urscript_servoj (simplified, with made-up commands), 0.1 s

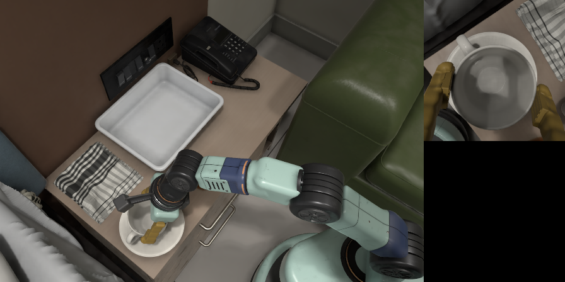R joints -52 46 64 10 49 155, 320 376 91, 12 36 -93, 95 -31 0, 85. Torso joints 299. Camera 64 370 811, 45 -23 -86, -39 -92 4
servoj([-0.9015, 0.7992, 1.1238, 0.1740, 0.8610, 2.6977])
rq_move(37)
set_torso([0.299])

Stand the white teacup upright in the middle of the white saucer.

servoj([-0.9001, 0.7980, 1.1246, 0.1748, 0.8609, 2.6958])
rq_move(61)
